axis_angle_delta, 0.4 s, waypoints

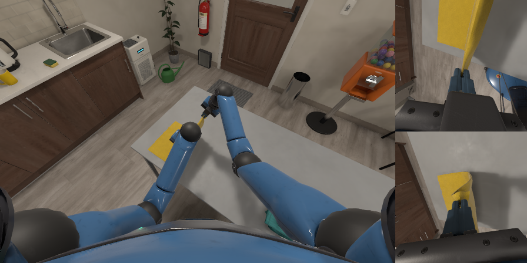R 672 -39 1060, 22 33 -92, -52 -76 -40, 4. L 471 99 1059, 23 33 -92, -52 -76 -40, 4. Base. Head 0 56. Camera 102 0 1740, 56 0 -83, 0 -100 0

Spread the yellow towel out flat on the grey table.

right position: -2.2 -3.3 -3.9; rotation: -0.82 0.58 0.01 7.3; gripper: 0.0
left position: -2.3 -3.3 -3.8; rotation: -0.80 0.60 0.04 7.3; gripper: 0.1
base: 0.0 0.0 0.0
head: -0.1 0.1
